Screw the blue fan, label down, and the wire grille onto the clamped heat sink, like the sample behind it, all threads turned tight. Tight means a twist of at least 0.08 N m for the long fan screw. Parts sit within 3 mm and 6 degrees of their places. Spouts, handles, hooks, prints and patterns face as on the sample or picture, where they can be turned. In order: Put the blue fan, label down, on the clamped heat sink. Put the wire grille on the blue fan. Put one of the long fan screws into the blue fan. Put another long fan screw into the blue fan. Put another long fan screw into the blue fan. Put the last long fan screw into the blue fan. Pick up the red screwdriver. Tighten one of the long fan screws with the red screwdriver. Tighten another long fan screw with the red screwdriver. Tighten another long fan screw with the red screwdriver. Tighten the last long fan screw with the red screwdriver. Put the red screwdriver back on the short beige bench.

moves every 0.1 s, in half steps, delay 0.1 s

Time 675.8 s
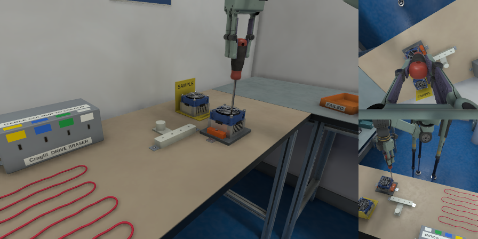C524 R541514398500600500405500469033e619491374

R500506500500594500500e507474484
R499506501499622499500
R499504501499626499500e502472480
R499504501500628500500e501482487
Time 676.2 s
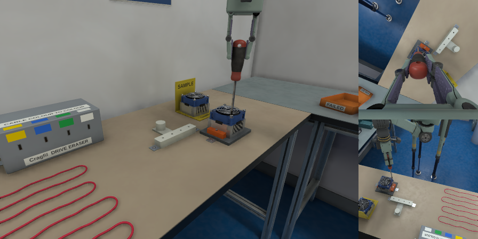C524 R541514398500600500410500544033e621484369

R500504500500626500500e500500500
R501504501500626500500e501498499
R501504501500626500500e501498499
R501504501500628500500e500504503
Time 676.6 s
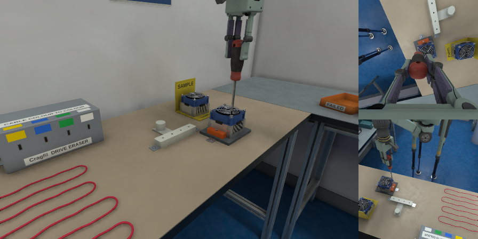C524 R541514398500600500466500594033e621483368

R499504501499628499500e500504503
R499504501499626499500e499502501
R500504500500628500500e502506504
R503504500500626500500e504500498
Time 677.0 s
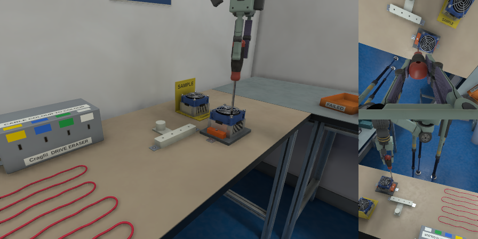C524 R541515398500600500561500579033e621484369

R501504501499630501500e504500498
R501504501499628501500e501504501
R500504500500626500500e500498497
R500504500500628500500e501498499
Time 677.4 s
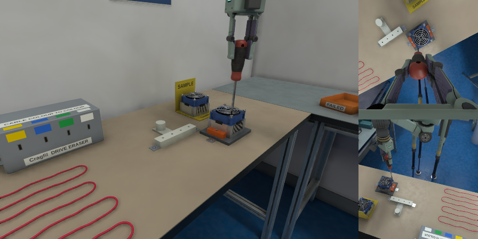C524 R542515399500600500600500501033e621483368

R500504500500628500500e501502501
R500504500500628500500e501502501
R499504499500628500500e501498499
R499504499500628500500e503498497
